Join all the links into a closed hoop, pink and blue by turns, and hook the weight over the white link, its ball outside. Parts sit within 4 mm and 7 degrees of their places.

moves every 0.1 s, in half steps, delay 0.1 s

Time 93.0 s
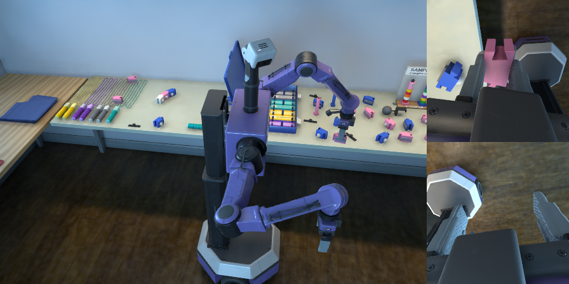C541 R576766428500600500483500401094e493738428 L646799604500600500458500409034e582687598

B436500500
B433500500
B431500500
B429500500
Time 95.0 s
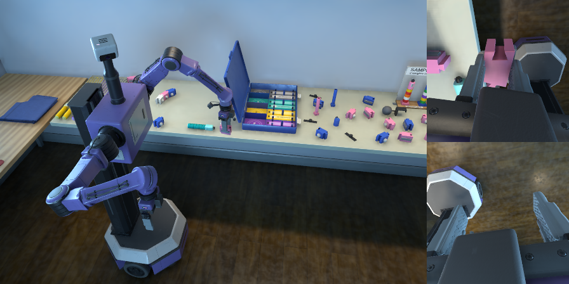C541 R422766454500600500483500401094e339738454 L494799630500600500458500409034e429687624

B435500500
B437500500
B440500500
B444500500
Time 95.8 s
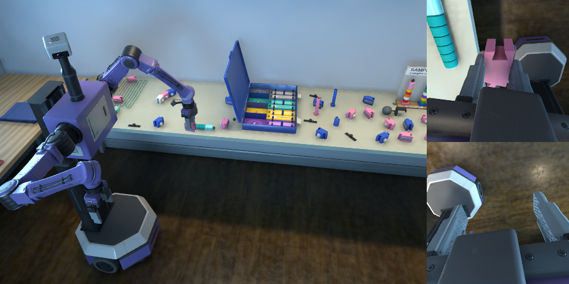C541 R374766462500600500483500401094e292738463 L445799639500600500458500409034e382687632

B462500500
B467500500
B471500500
B475500500
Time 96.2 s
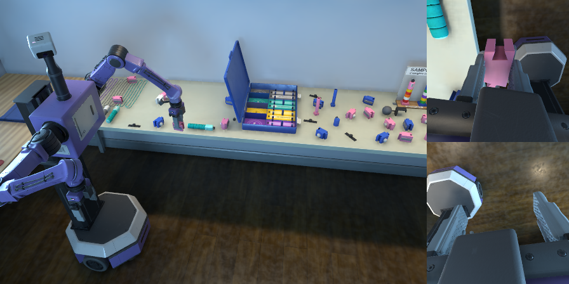C541 R359766465500600500483500401094e278738465 L430799641500600500458500409034e368687634

B479500500
B484500500
B488500500
B493500500
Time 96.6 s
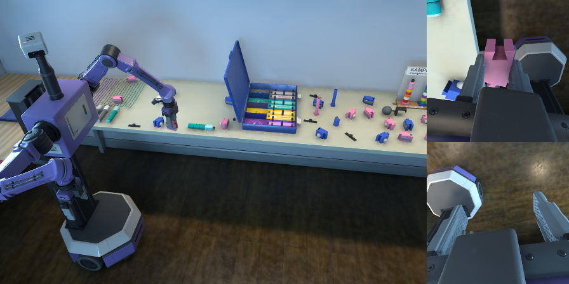C541 R350766466500600500483500401094e271738466 L422799643500600500458500409034e360687636

hold
hold
L500500504500502500500
L487500531500514500500
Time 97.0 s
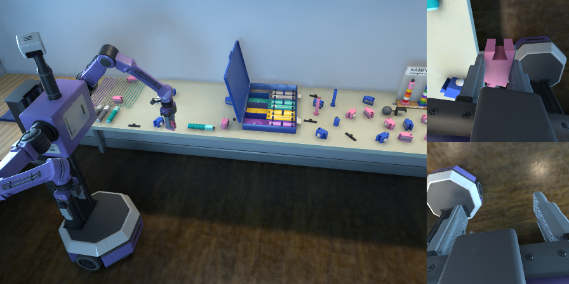C541 R350766466500600500483500401094e270738467 L421799643500600500458500409034e360687636

L473498567500528500500
L456498610500544500500
L445500643500556500500
L436500662500564500500
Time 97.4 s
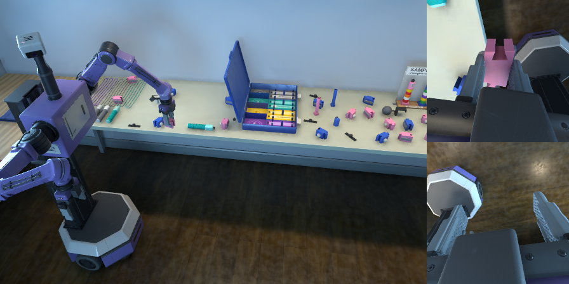C541 R350766466500600500483500401094e270738467 L416799654500600500443500418034e359683647

L432500668501568502500
L430500668503570501500e468480623
L430500668503570501500e462488621
L429500671503570501500e454494622
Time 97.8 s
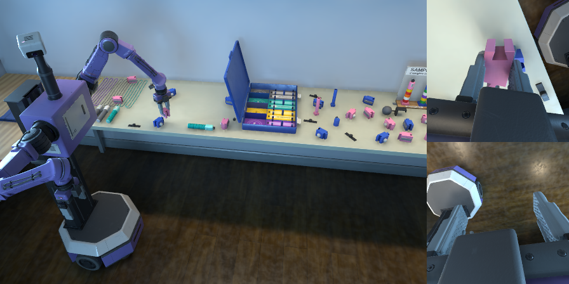C541 R350766466500600500483500401094e270738467 L406799682500600500416500445034e354679668

L429498671503570501500e446502623
L431500670503570501500e440510619
L433500665503568501500e442516603
L442500644503558501500e457518575
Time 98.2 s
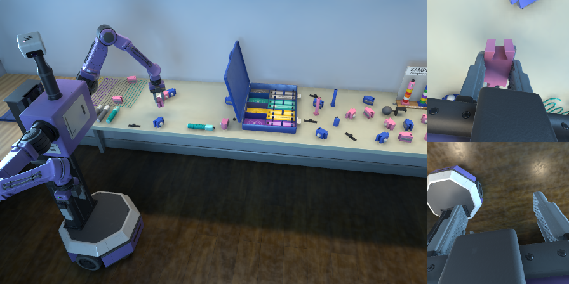C541 R350766466500600500483500401094e270738467 L394799709500600499402500482034e344680688

L452500616503546501500e476514546
L470498575503530501500e489508522
Le499504507
hold
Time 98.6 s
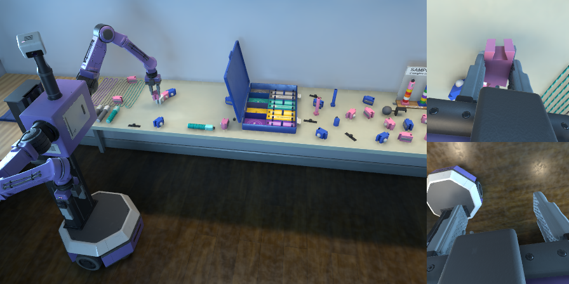C541 R350766466500600500483500401094e270738467 L387799727500600500400500507034e341682695

L500498504
hold
hold
hold
L500522500e516510502
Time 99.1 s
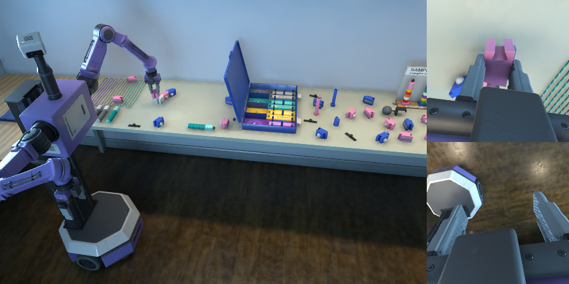C541 R350766466500600500483500401094e270738467 L387799728500600501400500509034e341682694

L499544498e531520503
L499554498e535526507
L500552500499500498500e530526510
L500548500
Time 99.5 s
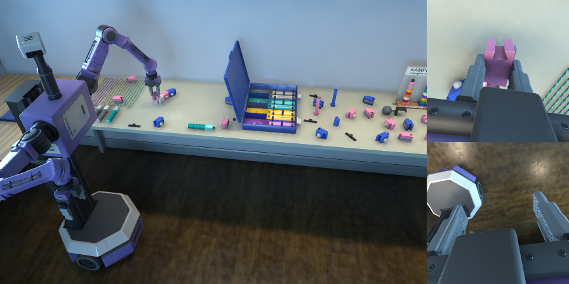C541 R350766466500600500483500401094e270738467 L387805728500600500400500509034e346685695

L498550501
L500554500
L500556500
L500542500
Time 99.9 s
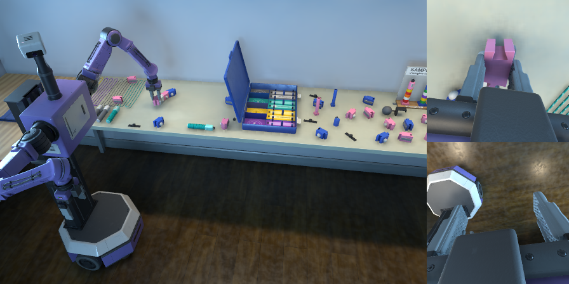C541 R349766466500600500483500401094e270738467 L386814728500600500400500509034e350690698

hold
hold
hold
hold
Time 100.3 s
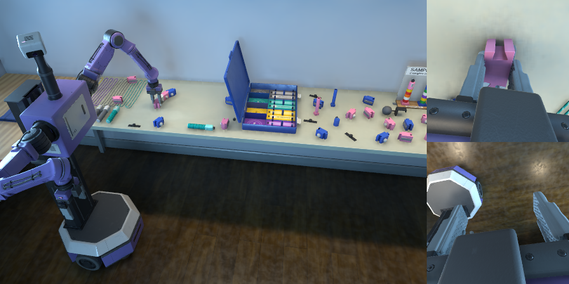C541 R350766466500600500483500401094e270738467 L386818728501600500400501509034e351692700

hold
L500500500500500500515
hold
hold
